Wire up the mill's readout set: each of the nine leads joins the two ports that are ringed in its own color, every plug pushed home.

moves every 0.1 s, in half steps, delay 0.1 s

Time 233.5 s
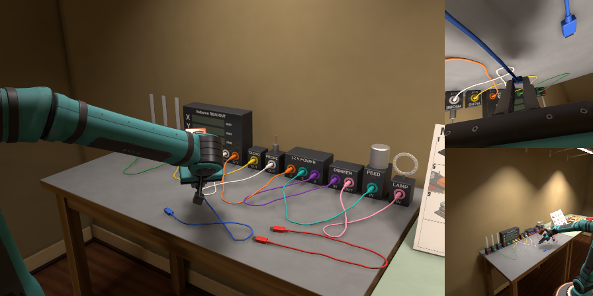C520 R478624530492570571400498491016

R492482605486556497500
R491486610490552500500
R489490616494548501500
R490492623498546500500
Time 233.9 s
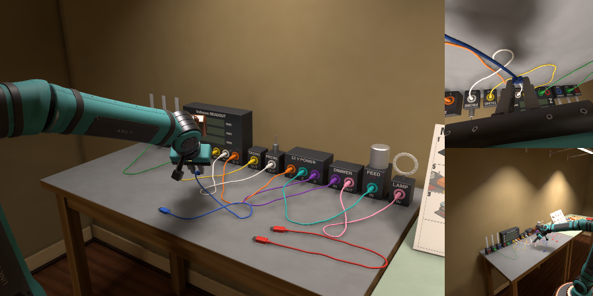C520 R477622545513576564402500520016

R488494630500544498500
R487496636504542499500
R486498644509540496500
R484502652514536493500
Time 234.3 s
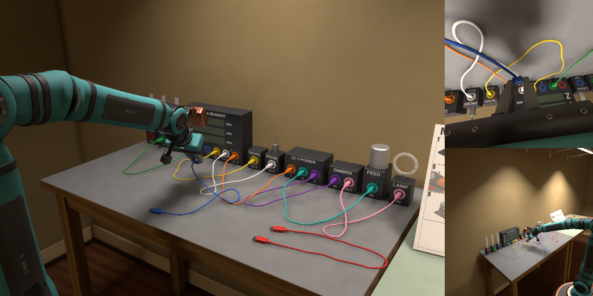C520 R476621569531576557412500547016

R485506646519528488500
R488508634526516485500
R491512617528508482500
R499524602526502483500
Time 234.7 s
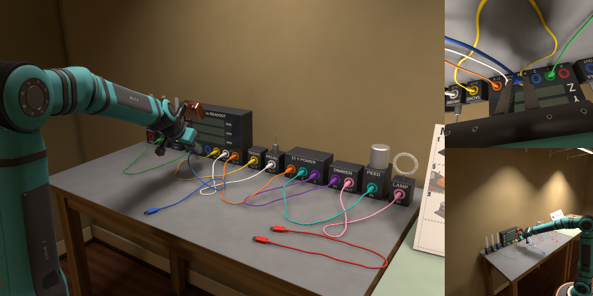C520 R474622591543570558419501559016

R507534590521500488500
R516538569512500492500
R521534547
R515522524
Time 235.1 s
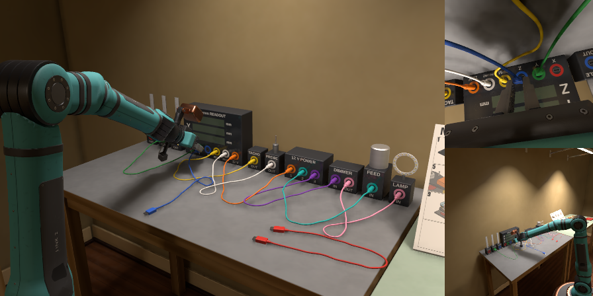C520 R475629608549558565420500560016

hold
R502500500502500500500
hold
hold
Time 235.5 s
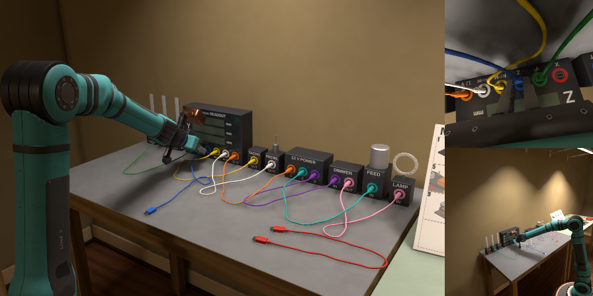C520 R477631610549557565420500560016

hold
R502496498
R504494501
R507494506
R509494508
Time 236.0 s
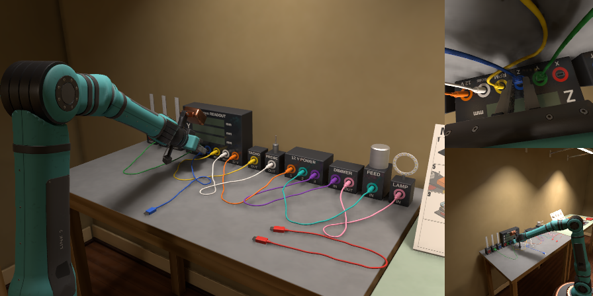C520 R477631611549557566420500560016

R508496510
R508496510
R508496510
R508498510
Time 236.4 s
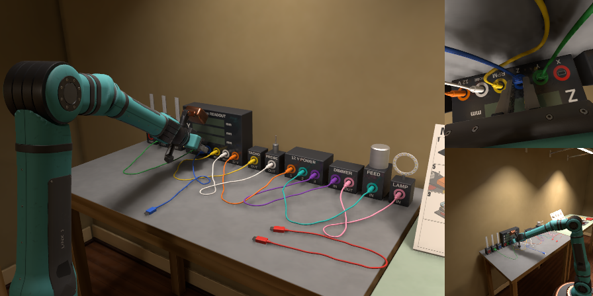C520 R479630612549557565420500560016

R510498512
R511498515
R513498515
R515498517
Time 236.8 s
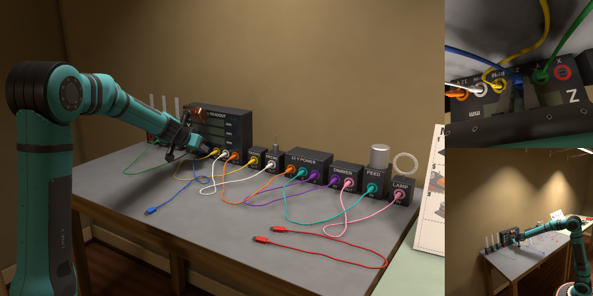C520 R479630614549558565420500560016

R513498515
hold
hold
R500498498502500498500
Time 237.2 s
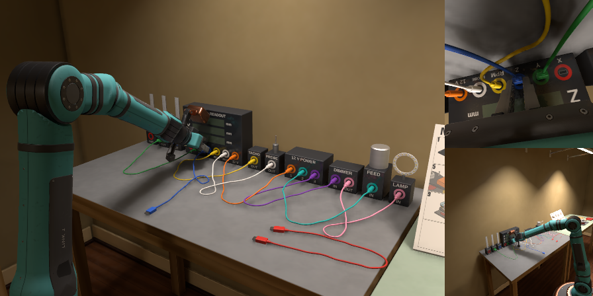C520 R480630614549558565420500560016

hold
hold
hold
R502498498500500500500
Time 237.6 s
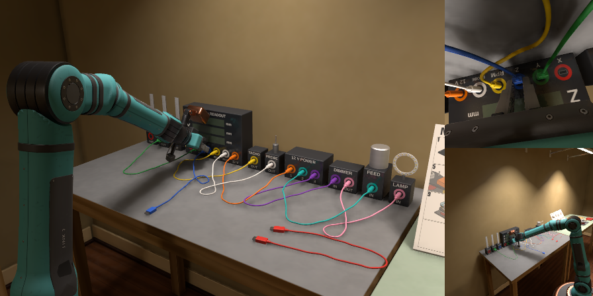C520 R480630614549558565420500560016

hold
R498496498
hold
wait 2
R499496496500500500510
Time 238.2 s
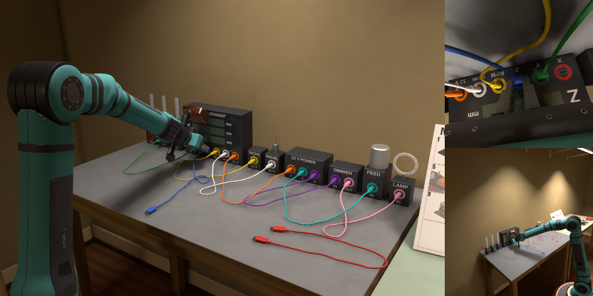C520 R480630614549558565420500560016

hold
hold
hold
hold
hold
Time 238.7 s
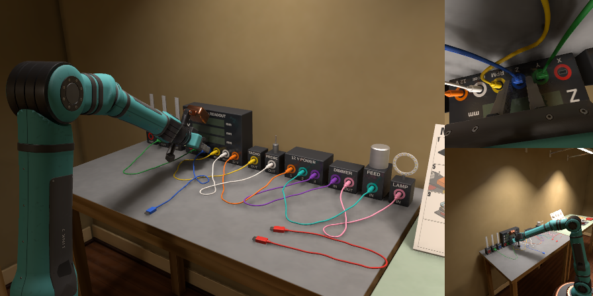C520 R479630614549558565420500560026

hold
hold
R500496498
hold
hold
R501496496
R501496496502500498500
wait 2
R491480486500500500500
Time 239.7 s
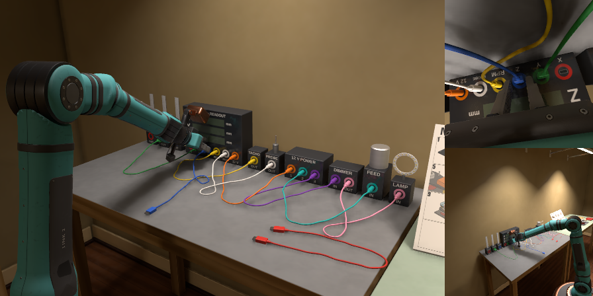C520 R480630613549557565420500560026

R480462469
R465448433495498503500
R454450398492498507507
R449460366488496510500
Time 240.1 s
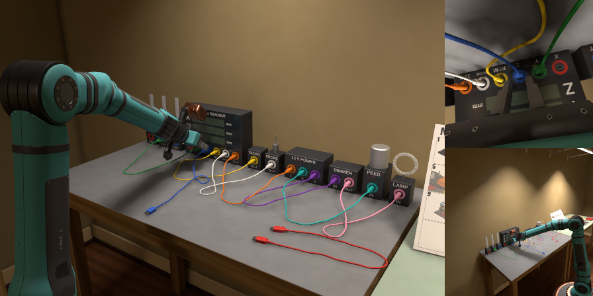C520 R477626609549558565420500560026

R447476347483496513500
R446486339481494514500
R447492337479494514500
R445496335479494514500
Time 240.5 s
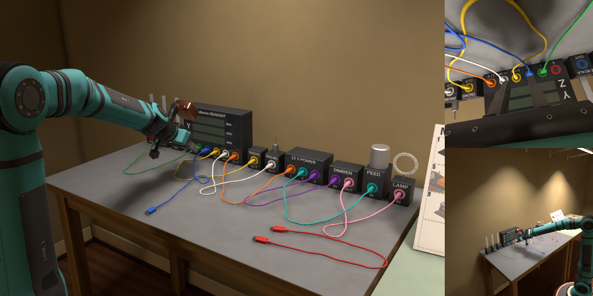C520 R469621586544566561419500558033

R445498335479496514500
R446498333479496514500
R447498335479496514500
R448498333479494514500
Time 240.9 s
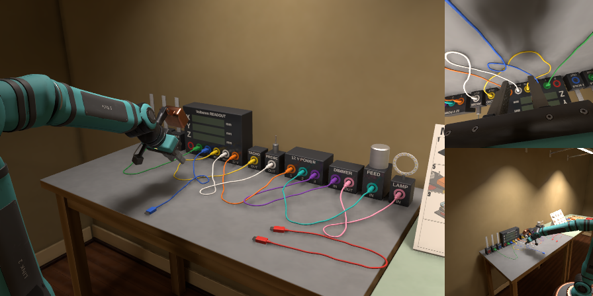C520 R458621556536576554417500556033

R448500333479494514500
R446498333477494513500
R447498335477496513500
R450500350479496512500
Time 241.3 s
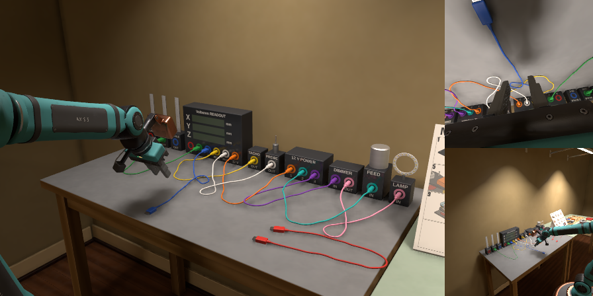C520 R449621529528585545415500553033

R460506371481498510500
R473518415486498507500
R488528452
R497524483495500503500
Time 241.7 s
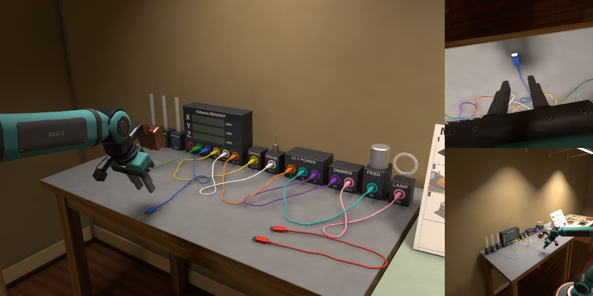C520 R443622509522590538414500551033

hold
R500504500
hold
hold
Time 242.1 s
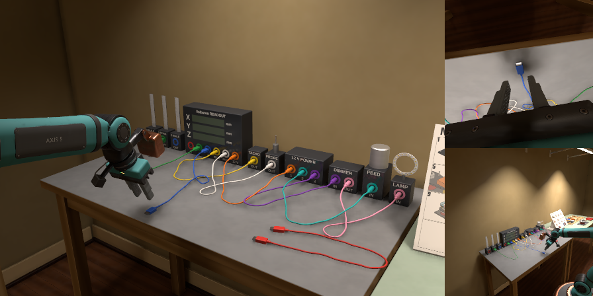C520 R443625508521590537414500551033

hold
hold
hold
R498500502
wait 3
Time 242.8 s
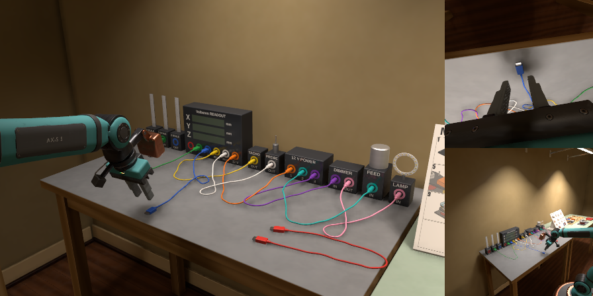C520 R443625509522591537414500551033

R504512509500502500500
R508528518500504500500
R512546529500508500500
R514556532500508500500
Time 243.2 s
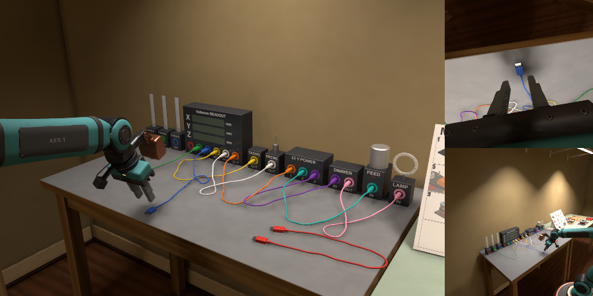C520 R443628510522591536415500552033

R511556527
R507550516500504500500
R502536509
R500520502
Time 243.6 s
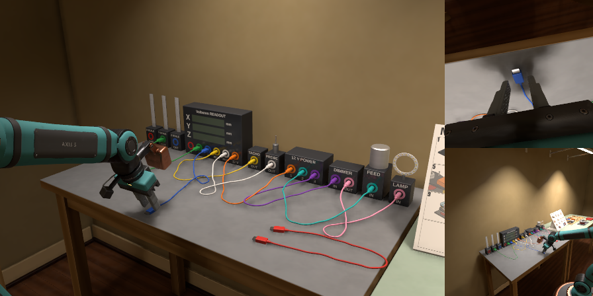C520 R445638514523591535417500555033

hold
R498502500
hold
R500500500500500500467
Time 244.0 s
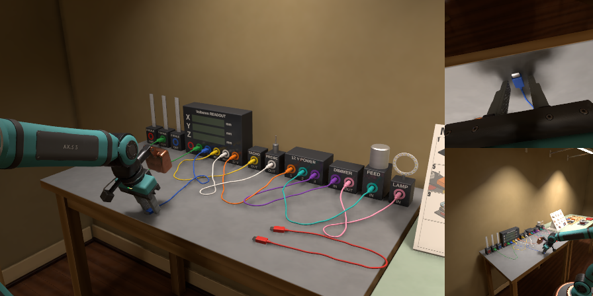C520 R445639515523591535417500555033

hold
hold
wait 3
R498484502500504500500
R494470507500512500500
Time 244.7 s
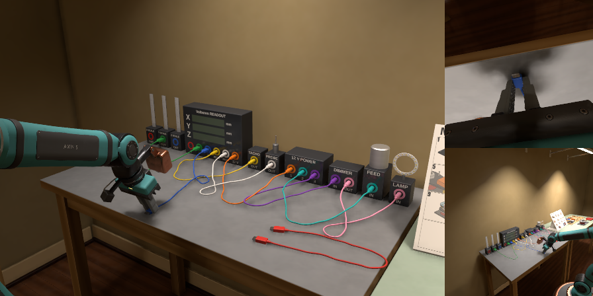C520 R445639515523591535417500556016

R489466522500530500500
R484472537500550498500
R479484551500568498500
R476490556500576498500
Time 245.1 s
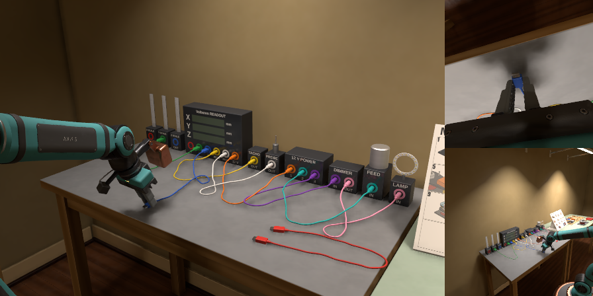C520 R444635517528591532425500567016

R475492558500580500500
R473494558500580500500
R473496558500582500500
R471498557500582500500
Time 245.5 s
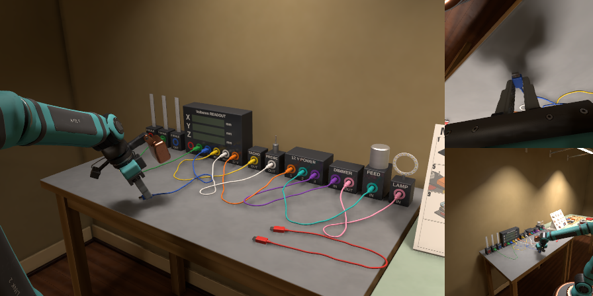C520 R440633528540591514467500594016

R471500557500582500500
R470500555500582500500
R470504555500580500500
R470506553500576500500
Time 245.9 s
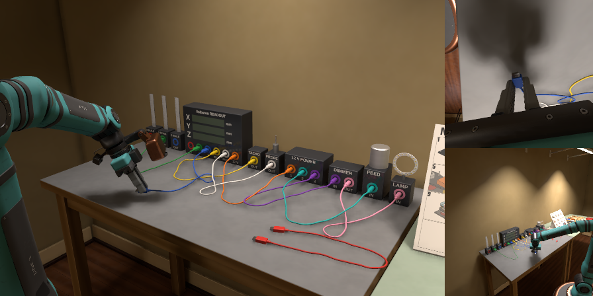C520 R436633537542591497508500600016

R474514544500564500500
R481522531500548500500
R488524516500528500500
R495520505500512500515
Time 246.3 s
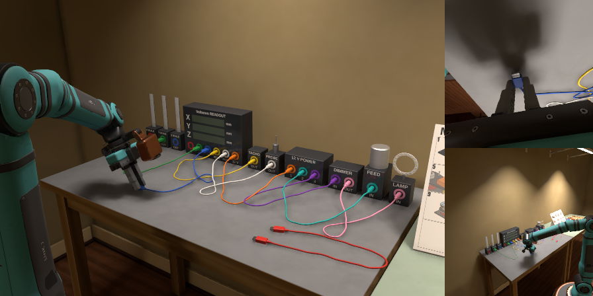C520 R432636545538590480547500588016

R498512500
hold
hold
hold
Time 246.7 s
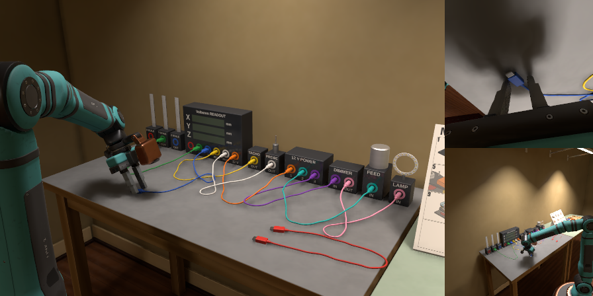C520 R431639546537590479550500587031

hold
hold
hold
R501496496
hold
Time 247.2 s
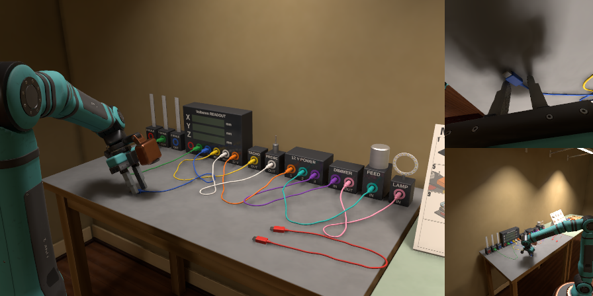C520 R431639546537590479550500587031

hold
hold
hold
hold
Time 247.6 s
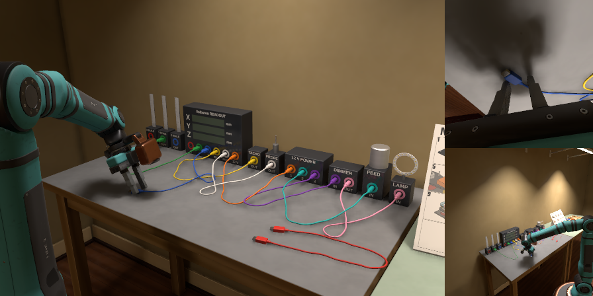C520 R431639546537590479550500587031

R498472498
R500448498500496500500
R502430498498476498500
R504430501497452495503
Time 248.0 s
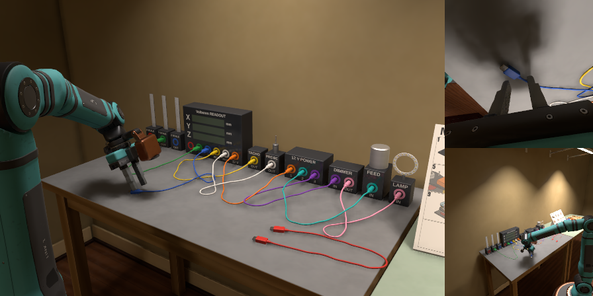C520 R432633546538590480547500588031

R506442501498432491500
R505456503498420489500
R507470504500414490500
R505476503500412490500
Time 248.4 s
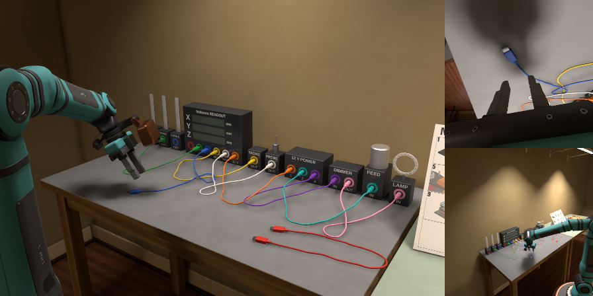C520 R433625546547588497506500600034

R505482503502412490500
R503484503504412489500
R503488503506412489500
R502488502508412491500
